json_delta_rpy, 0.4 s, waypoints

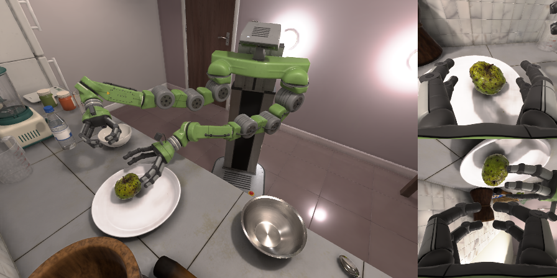R 693 -475 177, 63 60 -49, -66 75 7, 17, tips 18 -17 130, 18 17 130, -18 17 130, -18 -16 130. L 712 -353 102, 81 -54 -23, -56 -83 0, 120, tips 18 68 147, 18 -68 147, -18 -67 147, -18 67 147. Camera 1094 2 612, -76 -19 -62, -26 97 3

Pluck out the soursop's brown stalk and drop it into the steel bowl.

{"right": {"position": {"x": 0.2, "y": -0.1, "z": -0.4}, "thumb": {"thumb_x": 0.0, "thumb_y": 0.1, "thumb_z": 0.0}, "index": {"index_x": 0.0, "index_y": 0.2, "index_z": 0.1}, "middle": {"middle_x": 0.0, "middle_y": 0.2, "middle_z": 0.1}, "ring": {"ring_x": 0.0, "ring_y": -0.2, "ring_z": 0.8}}, "left": {"position": {"x": 23.8, "y": -17.0, "z": -45.2}, "rotation": {"roll": 0.6, "pitch": 0.0, "yaw": 0.0}, "grip": 0.72, "thumb": {"thumb_x": 0.0, "thumb_y": -12.3, "thumb_z": 0.0}, "index": {"index_x": 0.0, "index_y": 18.1, "index_z": -0.1}, "middle": {"middle_x": 0.0, "middle_y": 18.1, "middle_z": -0.1}, "ring": {"ring_x": 0.0, "ring_y": -18.1, "ring_z": -0.1}}}
